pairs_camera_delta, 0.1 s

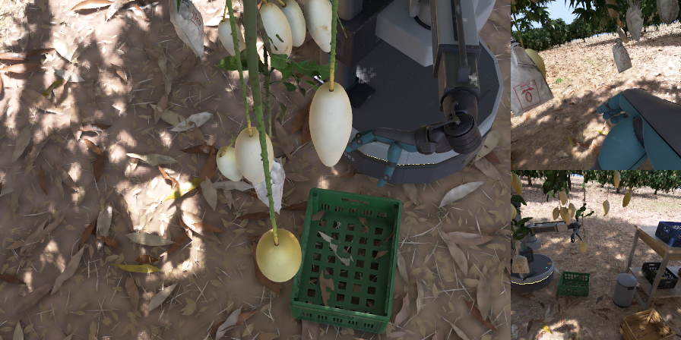R 255 -13 1469, -57 71 41, -62 -70 35, 93, tips 15 -10 122, 21 103 119, 4 105 123, -13 105 119, -28 101 98. Camera 2023, -8 -49 -87

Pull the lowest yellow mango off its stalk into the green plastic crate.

position x=-20 y=-5 z=-1 rotation rx=-0.8 ry=-0.9 rz=-1.1 grip=-3 thumb thumb_x=+0 thumb_y=+5 thumb_z=+0 index index_x=+0 index_y=-4 index_z=+1 middle middle_x=+0 middle_y=-5 middle_z=+0 ring ring_x=+0 ring_y=-5 ring_z=+0 little little_x=+0 little_y=-4 little_z=+2
